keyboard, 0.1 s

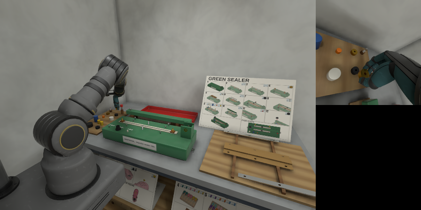R -272 360 961, 1 100 0, -44 0 90, 17, tips 13 24 104, 20 54 105, 6 52 105. Base. Camera 437, -1 34 94, 100 3 0

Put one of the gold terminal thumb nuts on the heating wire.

> d8 r6 s20 q6 x15
